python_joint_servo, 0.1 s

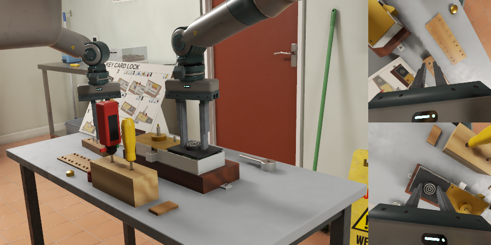R joints 80 15 -113 104 -107 68 -105, 495 -11 103, 0 0 -100, -34 94 0, 46. L joints 60 64 -95 113 -117 67 -64, 461 375 66, 0 -1 -100, -87 50 -1, 23. Torso joints 929. Base. Camera -209 -780 417, 64 73 -24, 74 -67 -5
right.servo_j([1.395, 0.266, -1.976, 1.819, -1.871, 1.184, -1.838])
right.gripper.move(0.046)
left.servo_j([1.044, 1.109, -1.653, 1.972, -2.036, 1.162, -1.125])
left.gripper.move(0.023)
torso.move(0.929)
base.move(0.000, 0.000, 0.000)

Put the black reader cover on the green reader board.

right.servo_j([1.382, 0.264, -1.982, 1.809, -1.884, 1.177, -1.839])
right.gripper.move(0.039)
